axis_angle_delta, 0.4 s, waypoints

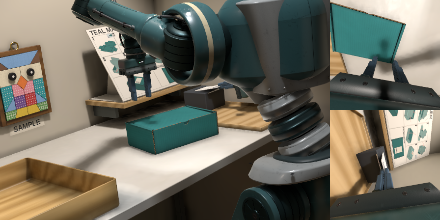R 695 -281 877, 93 32 -17, 16 7 99, 0. L 538 126 945, 0 0 -100, -11 99 0, 42. Base. Camera -955 792 1273, 87 -43 -23, -47 -88 -12

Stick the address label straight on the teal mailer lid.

right position: -1.9 -0.6 1.4; rotation: 0.04 -0.10 0.99 0.5; gripper: 0.0
left position: 0.0 0.0 0.0
base: 0.0 0.0 0.0
